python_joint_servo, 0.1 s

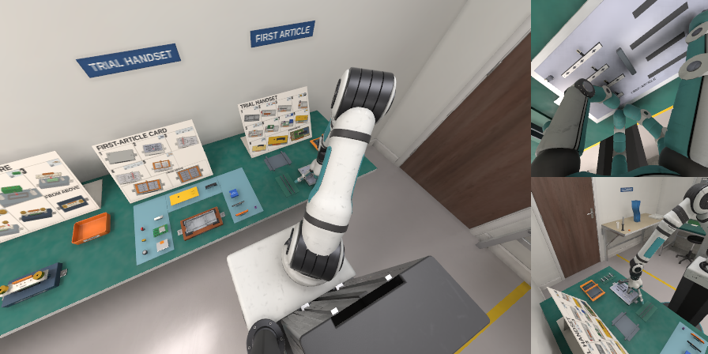R joints 42 37 115 -8 29 144, 389 -321 13, -7 -3 -100, -100 -1 7, 11, tips 0 -13 132, 113 -37 129, 8 11 133, -8 11 132, -109 -35 132. Torso joints 681. Base. Camera 7 155 817, 52 -24 -82, -41 -91 0
arm.servo_j([0.738, 0.651, 2.009, -0.133, 0.514, 2.506])
arm.gripper.move(0.011)
arm.move_thumb(0.000, -0.013, 0.132)
arm.move_index(0.113, -0.037, 0.129)
arm.move_middle(0.008, 0.011, 0.133)
arm.move_ring(-0.008, 0.011, 0.132)
arm.move_little(-0.109, -0.035, 0.132)
torso.move(0.681)
base.move(0.000, 0.000, 0.000)

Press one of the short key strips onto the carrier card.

arm.servo_j([0.741, 0.669, 2.006, -0.138, 0.500, 2.511])
arm.gripper.move(0.012)
arm.move_thumb(0.000, -0.014, 0.133)
arm.move_index(0.112, -0.036, 0.129)
arm.move_middle(0.008, 0.012, 0.132)
arm.move_little(-0.114, -0.037, 0.128)
